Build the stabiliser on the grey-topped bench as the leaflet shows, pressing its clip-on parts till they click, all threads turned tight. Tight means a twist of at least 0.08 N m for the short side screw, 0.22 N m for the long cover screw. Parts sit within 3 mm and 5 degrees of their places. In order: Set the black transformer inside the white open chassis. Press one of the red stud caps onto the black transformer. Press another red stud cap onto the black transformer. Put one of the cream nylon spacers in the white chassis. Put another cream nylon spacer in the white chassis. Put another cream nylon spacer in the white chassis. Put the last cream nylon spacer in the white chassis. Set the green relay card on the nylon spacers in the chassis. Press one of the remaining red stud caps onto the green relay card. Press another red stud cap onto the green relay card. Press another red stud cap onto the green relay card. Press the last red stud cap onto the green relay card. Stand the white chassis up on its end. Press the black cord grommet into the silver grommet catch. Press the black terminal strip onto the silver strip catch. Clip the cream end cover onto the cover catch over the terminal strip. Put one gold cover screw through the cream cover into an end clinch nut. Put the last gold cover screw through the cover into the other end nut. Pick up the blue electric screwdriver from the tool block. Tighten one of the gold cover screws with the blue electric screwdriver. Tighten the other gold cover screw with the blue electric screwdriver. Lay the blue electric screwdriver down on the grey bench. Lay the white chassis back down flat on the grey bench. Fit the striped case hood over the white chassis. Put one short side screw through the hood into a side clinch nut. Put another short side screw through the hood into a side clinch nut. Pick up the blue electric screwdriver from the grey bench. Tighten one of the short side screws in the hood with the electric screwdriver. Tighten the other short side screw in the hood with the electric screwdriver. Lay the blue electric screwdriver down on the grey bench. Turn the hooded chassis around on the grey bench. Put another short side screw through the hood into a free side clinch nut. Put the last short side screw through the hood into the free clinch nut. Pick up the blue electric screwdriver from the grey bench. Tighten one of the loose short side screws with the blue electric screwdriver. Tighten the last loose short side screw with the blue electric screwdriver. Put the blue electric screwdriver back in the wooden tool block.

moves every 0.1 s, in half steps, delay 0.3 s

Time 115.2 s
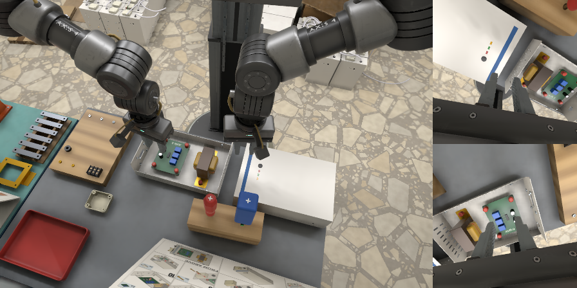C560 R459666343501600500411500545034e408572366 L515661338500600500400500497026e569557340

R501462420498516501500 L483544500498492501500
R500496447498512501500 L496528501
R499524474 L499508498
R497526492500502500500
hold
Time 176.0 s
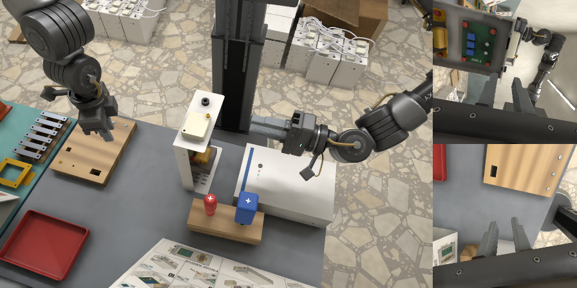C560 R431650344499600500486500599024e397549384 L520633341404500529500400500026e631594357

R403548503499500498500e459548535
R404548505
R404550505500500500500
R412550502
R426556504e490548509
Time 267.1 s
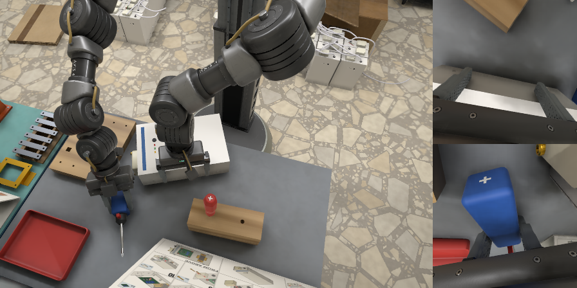C560 R433696310509588454598500520042e422611400 L478686332502599489401500483109e526580347

R500498500500500500490
hold
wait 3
R500474500
R501450504
R502428521502500496500e430476518
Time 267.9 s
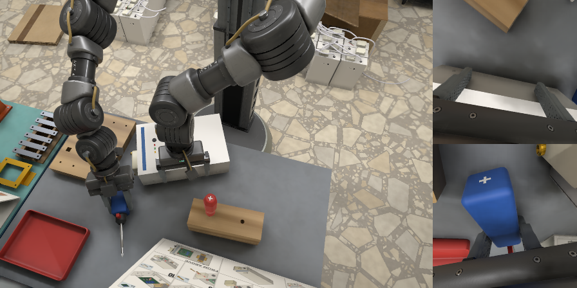C560 R433696310509588454598500520042e422611400 L478686332502599489401500483109e526580347

R507420546507498493500
R510424573510496491500
R513436590513496487500
R517452600513496484500
R522458604513496484500
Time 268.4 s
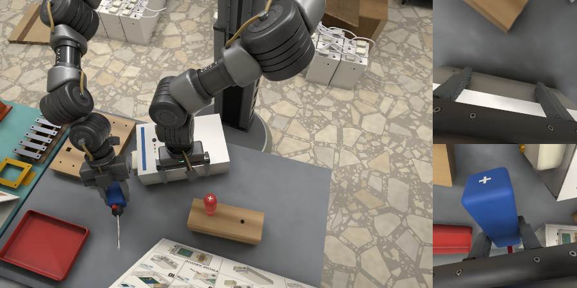C560 R433683315511589456598497520042e409607404 L478686332502599490401500483109e526580347

R527466607513496484500e448506547
R530474608513498484500e445490544
R533482610513498484500e443480544
R536490611512498482500e449490549
R540496608508496480500
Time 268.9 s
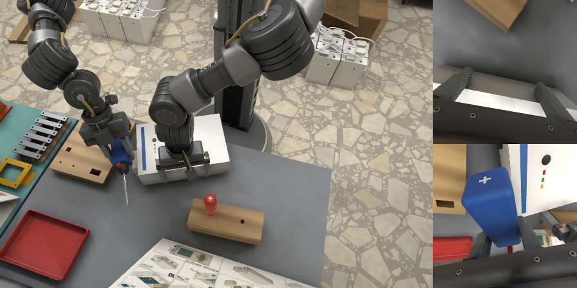C560 R438670340524591466596483522042e392609416 L478686332502599490401500483109e526580347

R544500608505496479500
R547502606504496478500
R551504603502496477500
R554508601499496477500
R556510597496496476500
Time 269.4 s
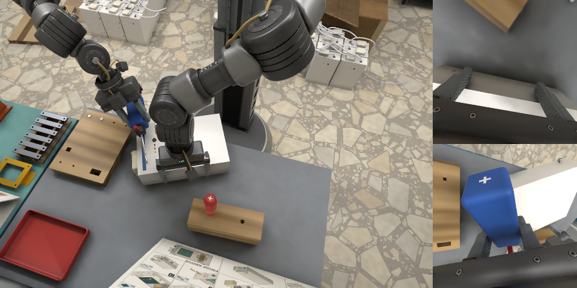C560 R447668368538588473592467522042e379609431 L478686332502599490401500483109e526580347

R557514594496498476500
R557518594495500479500
R557526592497502481500
R557532587498504482500
R559540581500506486500
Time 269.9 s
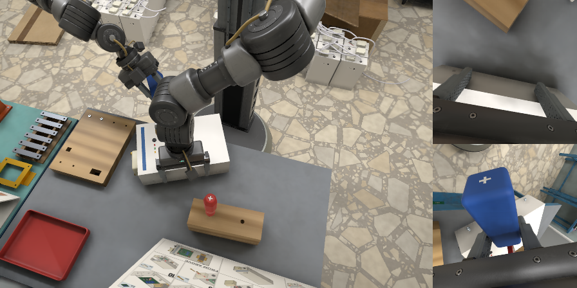C560 R460670394556579473583450525042e375620452 L478686332502599490401500483109e526580347

R560548575502508489500
R562556567503512491500
R563560557506516494500
R560558532508516497500
R554550505506512498500
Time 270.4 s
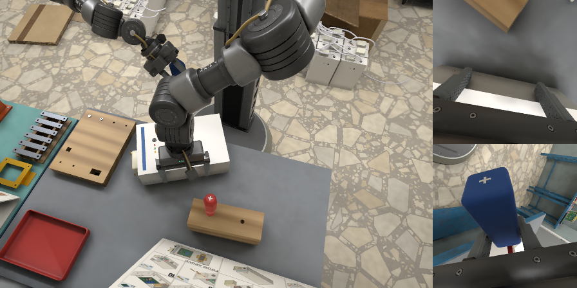C560 R475680416565570469576439522042e380633475 L478686332502599489401500483109e526580347

R534530475504508499500
R516510460
R503498469
hold
hold
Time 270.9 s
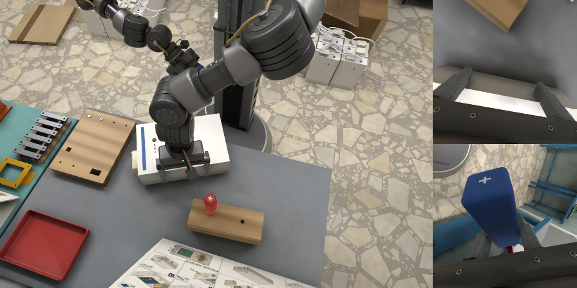C560 R489694422563569465576436510042e394646486 L478686332502599489401500483109e526580347

hold
R500498500
hold
R502496496500498500500
R502494496
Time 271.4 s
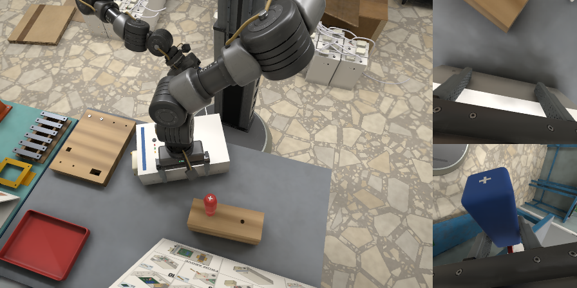C560 R489694418563569465576436510042e395647482 L478686332502599489401500483109e526580347

R503496493
R502498492
R502498489
R501498487
hold
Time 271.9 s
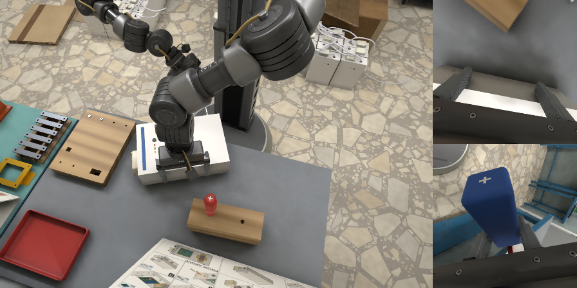C560 R490693417563569466576436511042e395647480 L478686332502599489401500483109e526580347

R502498492
R502498492500500500500
hold
hold
hold
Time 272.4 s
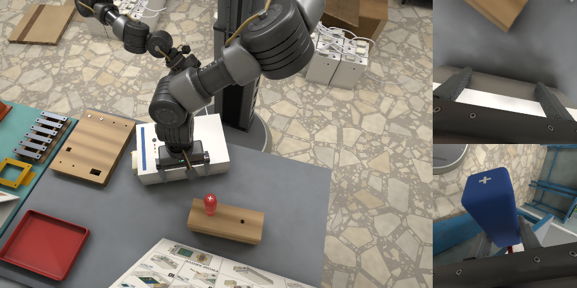C560 R490693415563569466576436511042e395647478 L478686332502599489401500483109e526580347

R502498492
hold
R503498491
hold
hold
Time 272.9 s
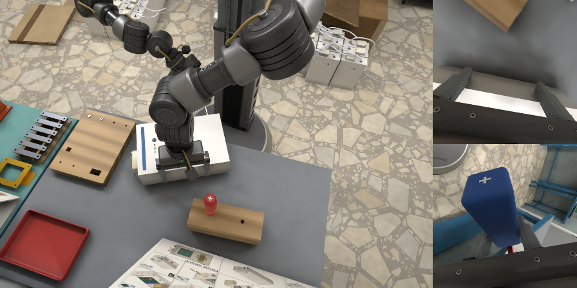C560 R490693415563570466576436511042e395647478 L478686332502599489401500483109e526580347

R502500489
hold
hold
hold
R502498489
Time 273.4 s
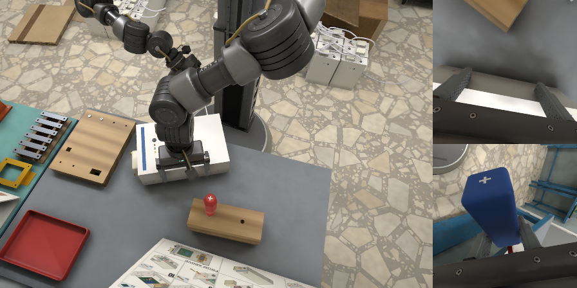C560 R490693415563570466576436511042e395647478 L478686332502599489401500483109e526580347

hold
hold
hold
hold
R502498489
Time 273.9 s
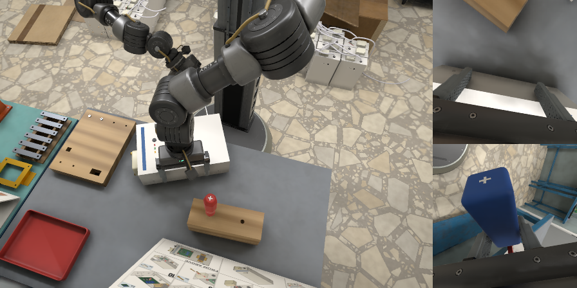C560 R490693415563570466576436511042e395647477 L478686332502599489401500483109e526580347

hold
hold
hold
R502498489
hold
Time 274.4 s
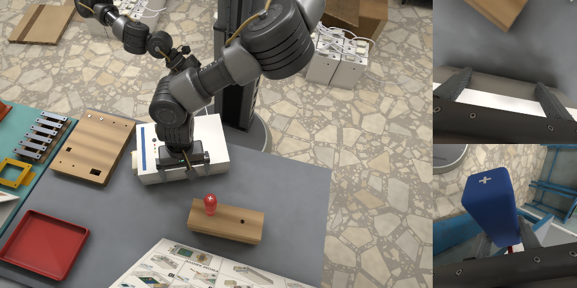C560 R490693415563570466576436511042e395647477 L478686332502599489401500483109e526580347

hold
R502500489
hold
R504498488
hold
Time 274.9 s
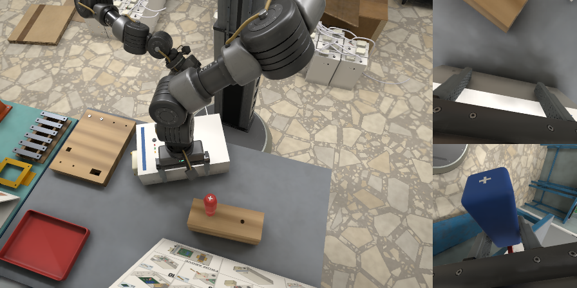C560 R490693415563570466576436511042e395647477 L478686332502599489401500483109e526580347

hold
hold
hold
R502498489
hold
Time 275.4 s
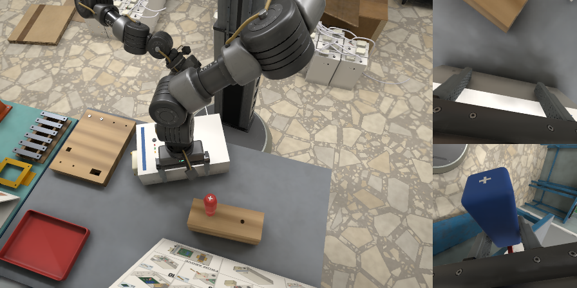C560 R490693414563570466576436511042e395647477 L478686332502599489401500483109e526580347

hold
R502500489
hold
R502498489
hold
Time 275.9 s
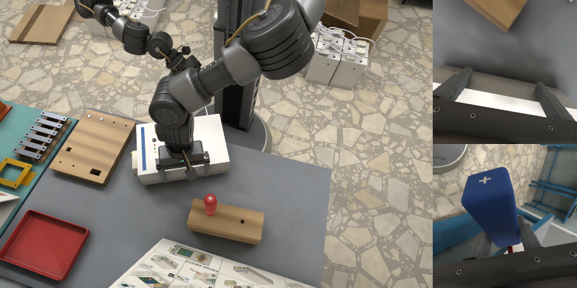C560 R490693414563570466576436511042e395647477 L478686332502599489401500483109e526580347

hold
hold
hold
R503498491
hold
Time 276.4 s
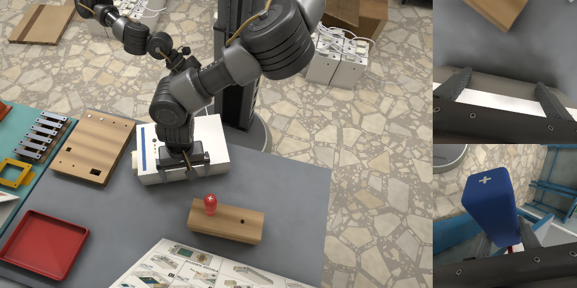C560 R490693414563570466576436511042e396647476 L478686332502599489401500483109e526580347

hold
hold
hold
R502498489
hold
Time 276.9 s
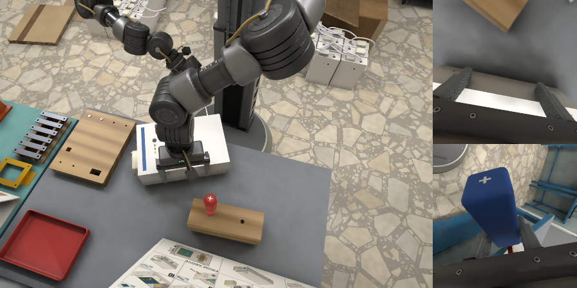C560 R490693414563570466576436511042e396647476 L478686332502599489401500483109e526580347

hold
hold
hold
hold
hold
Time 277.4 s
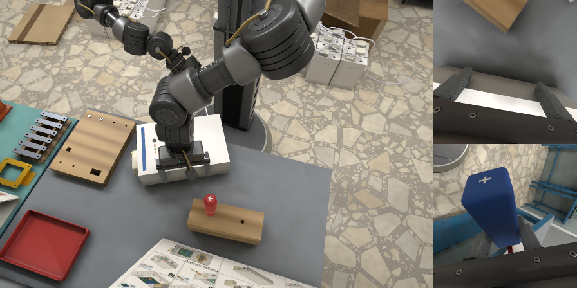C560 R490693414563570466577437512042e396647476 L478686332502599489401500483109e526580347

hold
hold
hold
R504498495
R503498501
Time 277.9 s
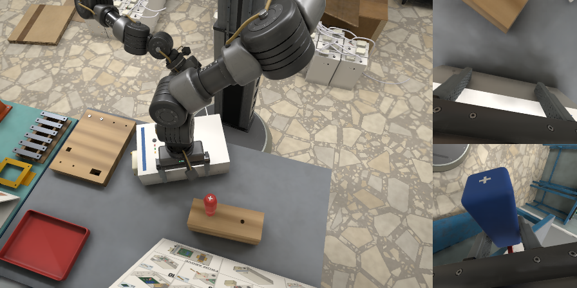C560 R490693414562571466577438512042e396647476 L478686332502599489401500484109e526580347

R501498502
R501498504
R499498506500502500500
R500498507501502504500
R498498508500502507500
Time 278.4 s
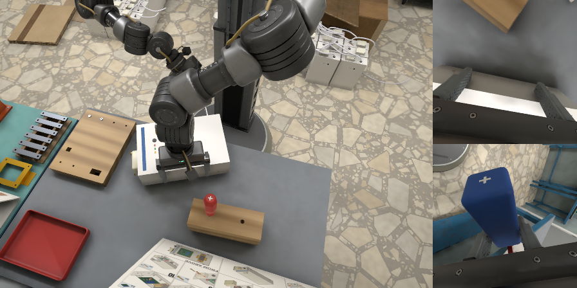C560 R490693414562570466577437511042e396647477 L478686332502599490401500483109e526580347

R498498508500500510500
R497498509498500511500
R498498511498500511500
R498498511498500508500
R498500508500500507500
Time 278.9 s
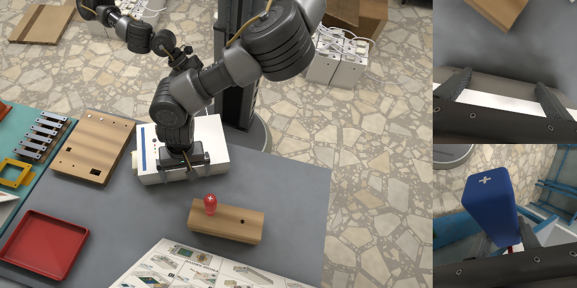C560 R490693414557574465581443511042e397648476 L478686332502599490401500483109e526580347

R499500506
hold
hold
hold
R496498527
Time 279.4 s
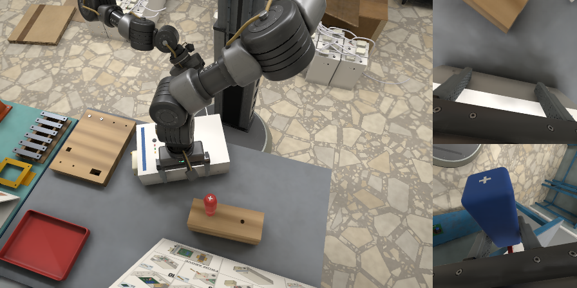C560 R490694416552577464585448512042e398649476 L478686332502599489401500483109e526580347

R486498548
R458498548499500503500
R427498528499500506500
R405500509499498506500
R397502495500498507500
R394500490498500508500
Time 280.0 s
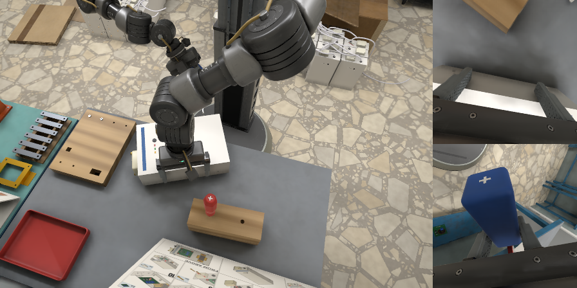C560 R484693423551578464585449512042e395647484 L478686332502599489401500483109e526580347

R397500490498500508500
R397500490498500508500
R400500488500500507500
R416500472500500507500
R439498457499500506500
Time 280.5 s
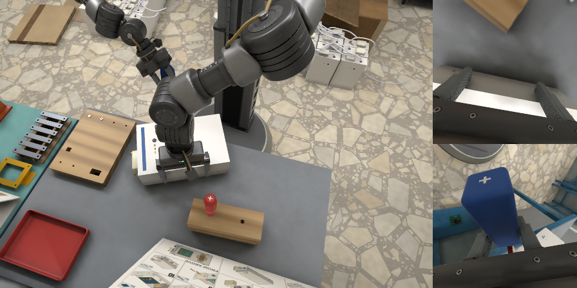C560 R457694421546581463589455513042e378632489 L478686332502599489401500483109e526580347

R471498450
R494498456
R504498473
hold
hold
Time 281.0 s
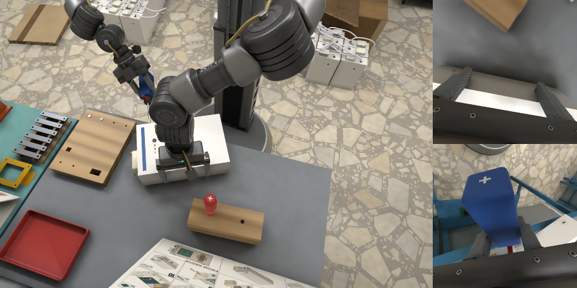C560 R441694412543582463590459514042e372624487 L478686332502599489401500483109e526580347

hold
hold
R502498496
R505498489
R504496488
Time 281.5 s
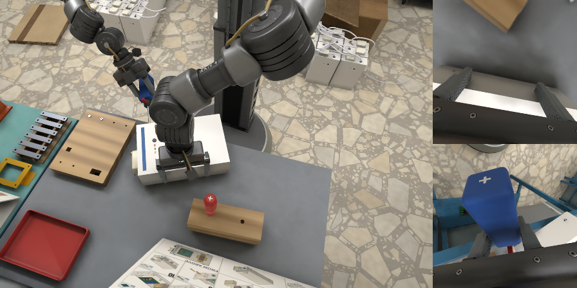C560 R441694410543582463590459514042e373625483 L478686332502599489401500483109e526580347

R502496489
R502498492
R502500489
hold
R501498487
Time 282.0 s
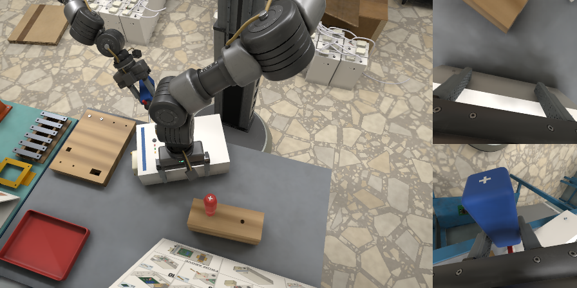C560 R442694407543582463590459514042e373626481 L478686332502599489401500483109e526580347

hold
hold
hold
hold
R502500489
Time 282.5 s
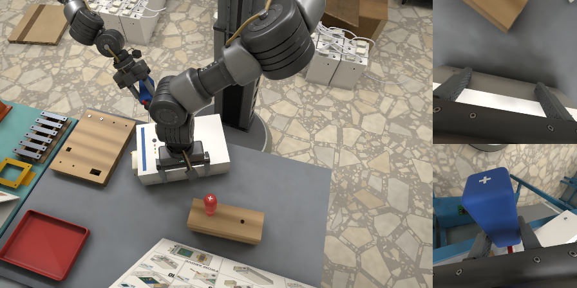C560 R442694407543582463590459514042e373626481 L478686332502599489401500483109e526580347

hold
hold
R502498489502500499500
hold
hold
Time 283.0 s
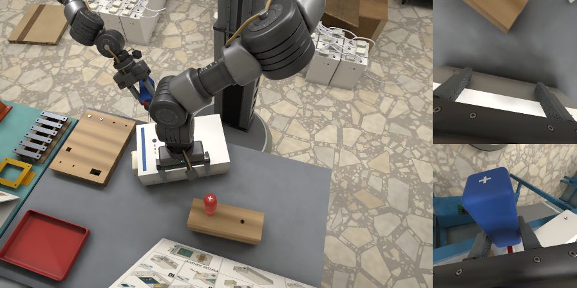C560 R442694407543582463590459514042e373626481 L478686332502599489401500483109e526580347

R502500489
hold
hold
hold
R502500489
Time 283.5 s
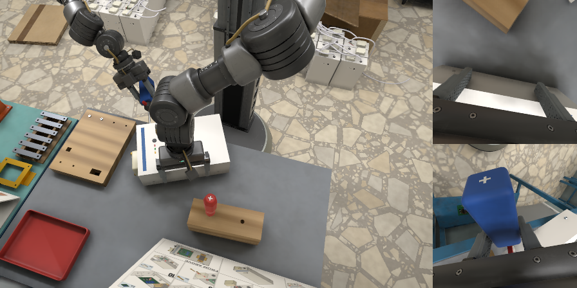C560 R442694406543582463590459514042e373626480 L478686332502599489401500483109e526580347

hold
hold
hold
R502498489
hold
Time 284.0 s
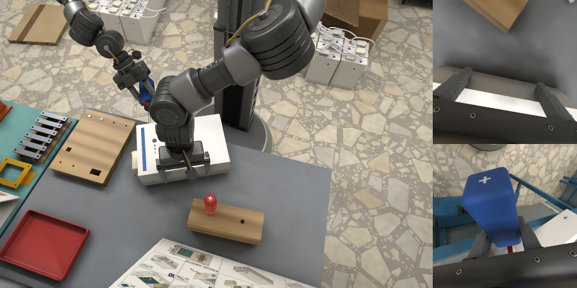C560 R442694406543582463590459514042e373626480 L478686332502599489401500483109e526580347

hold
R502500489
hold
hold
hold
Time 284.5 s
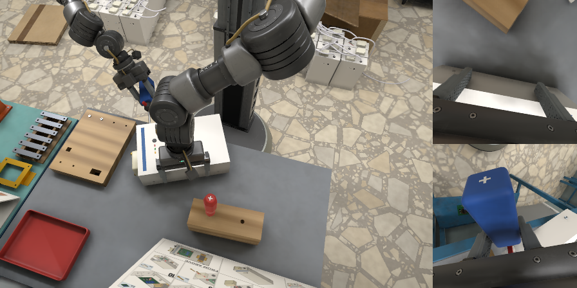C560 R442694406543582463590459514042e373626480 L478686332502599489401500483109e526580347

R502500489
hold
hold
hold
R502500489
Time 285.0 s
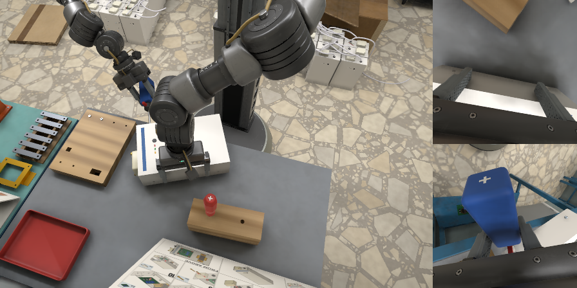C560 R442694406543582463590459514042e373626480 L478686332502599489401500483109e526580347

hold
R502498489
Re498498487
hold
hold
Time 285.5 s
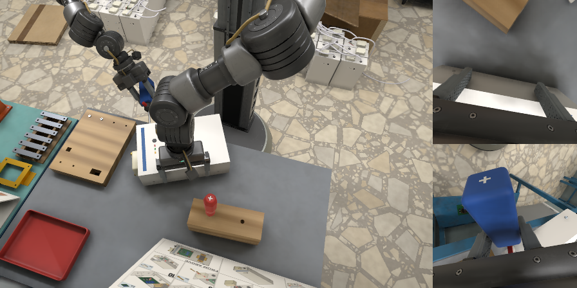C560 R442694406543582463590459514042e374626479 L478686332502599489401500483109e526580347

hold
hold
hold
hold
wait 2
R504498495
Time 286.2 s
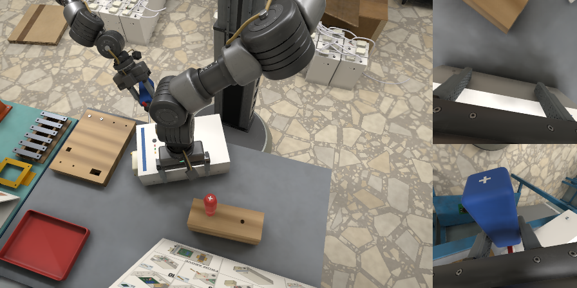C560 R442694405542583463591461515042e373626478 L478686332502599489401500483109e526580347

R503498501
R502500503
R502498506
R502498506500502500500
R500498507501502504500
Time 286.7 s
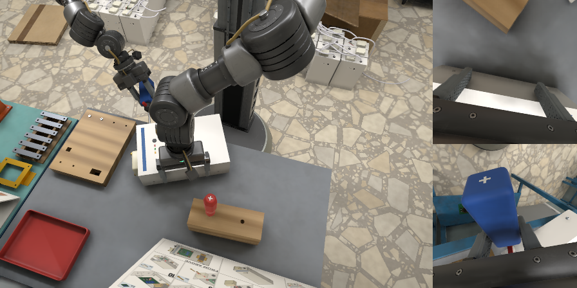C560 R442694405541583463591461515042e373626479 L478686332502599489401500483109e526580347

R500498507500500507500
R498498508498500508500
R500498510500500510500
R498498511500500510500
R497498514498500508500
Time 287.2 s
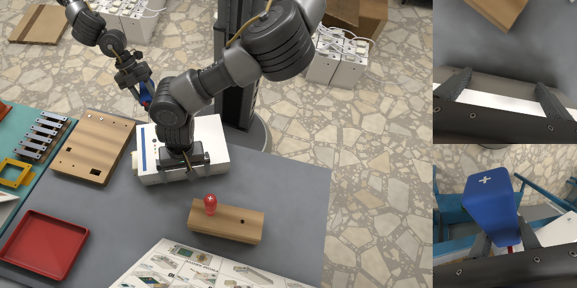C560 R442694406537585462593465514042e374627478 L478686332502599490401500483109e526580347

R497500514500500507500
R500498507
hold
hold
hold
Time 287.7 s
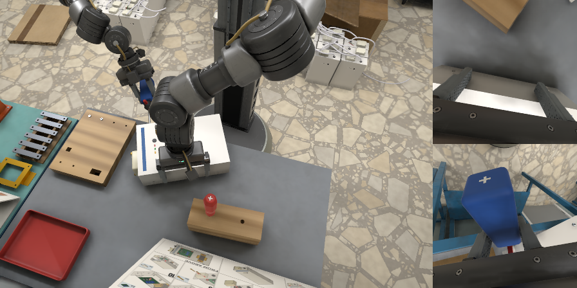C560 R441694408530587461595473514042e374627478 L478686332502599489401500483109e526580347

R497476517 L501478487e501480497
R494450531 L505456472501498502460e508464490
R494420533 L509430470502492503460
R496402522 L509424489506482506460
R494406485499498503500 L511442531511462512460
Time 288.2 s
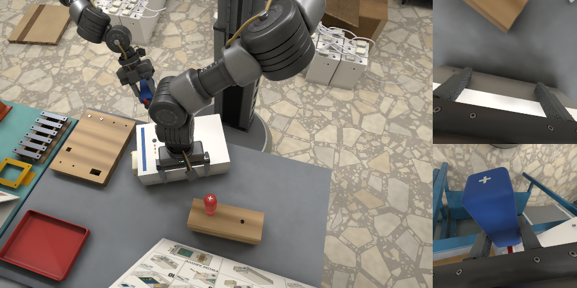C560 R441692409530587461595474514042e374626479 L478685331502599490401500483109e526579346

R491426443499498506500 L510472573515446519460
R491458407498498508500 L508492594517438522460
R490482389498500508500 L507498599520434523460e566528480
R491496383498500508500 L508500601520434523460e558532485
R490498386496498508500 L505498600519436521461
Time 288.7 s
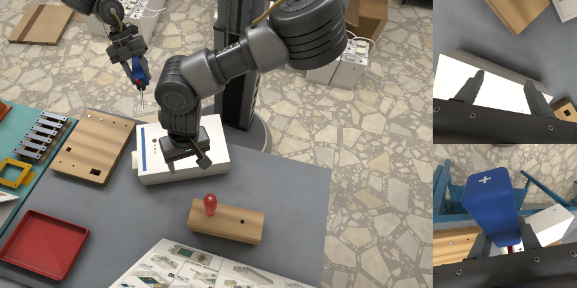C560 R439671409529587460596475515042e367615468 L480670334495600496409493459068e537570341

R491498387496498508500e528494420 L506498602519436521500
R490496386496500508500 L507498599518434524500
R491496383497500509500 L507498596518434524500
R491498383497500509500 L506500595520436523500
R491498383497498509500 L505508586518444519500
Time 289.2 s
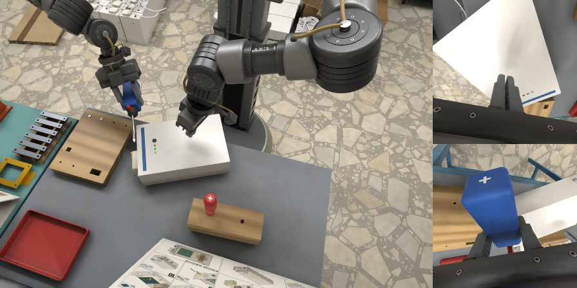C560 R437670379523588459597483517042e374614445 L482669360475597503450489414000e552579338

R489498387496498508500 L504520570513454515500e487552513
R490496386496500508500 L503532544508470509500
R490496386498500508500 L503538522505486504500
R492496385498500508500 L502526506
R492500385496500508500 L503510501501498502500
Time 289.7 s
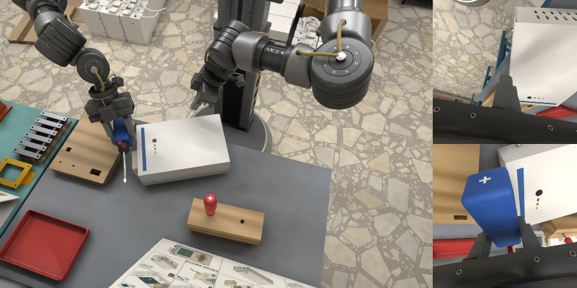C560 R435670348517589457598490519042e385611425 L483671383456590497502498400000e554593340

R492518392496498508500
R491540407496498508500
R494568441
R496588473498502504500
R498586494
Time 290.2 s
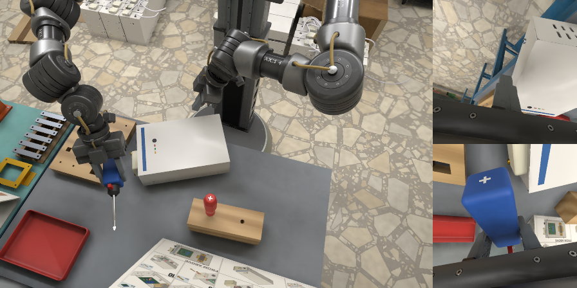C560 R434671319512589456598497520042e402605407 L483676386454589496510501400000e555600342

R498562501
R498532504
R499510503
hold
hold
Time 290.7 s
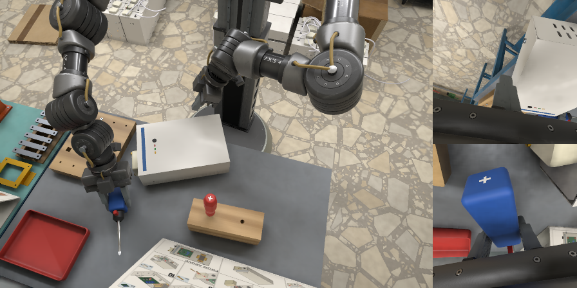C560 R433690310510588454598499519042e418609401 L483676386454589496509501400000e555600342

R500506500
R500514500
R501518502
R500514500
R500508500
R500500500501498502500
